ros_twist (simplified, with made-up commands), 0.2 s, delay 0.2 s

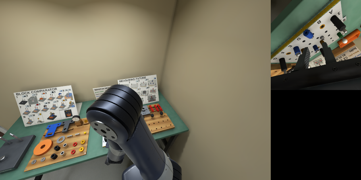R 343 186 52, 69 2 -72, 25 93 27, 34. Base. Camera 24 132 706, 76 -20 -61, -25 -97 0

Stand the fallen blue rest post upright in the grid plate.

twist: {linear: {x: -0.012, y: 0.013, z: -0.030}, angular: {x: -0.47, y: -0.19, z: 0.43}}
gripper: {position: 0.034}
cmd_vel: {linear: {x: 0.000, y: 0.000}, angular: {z: 0.00}}
